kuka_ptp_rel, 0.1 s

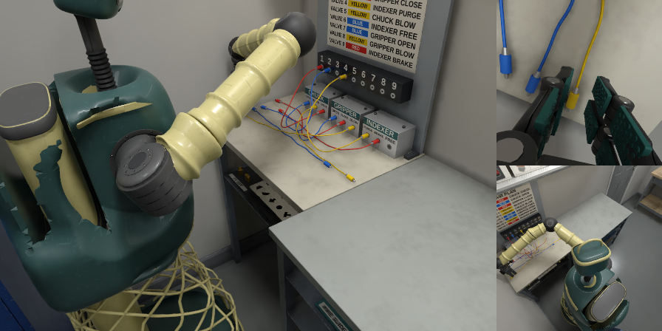R joints 113 -13 71 83 -63 -70 -13, 589 381 932, 0 0 -100, -98 -19 0, 26. Torso joints 578. Base. Camera -24 -911 1585, 35 75 -56, 88 -47 -9

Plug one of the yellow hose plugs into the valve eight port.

PTP_REL {A1 -0.78, A2 -0.46, A3 -0.18, A4 -0.39, A5 -0.59, A6 0.11, A7 0.49}
GRIP(19.2)
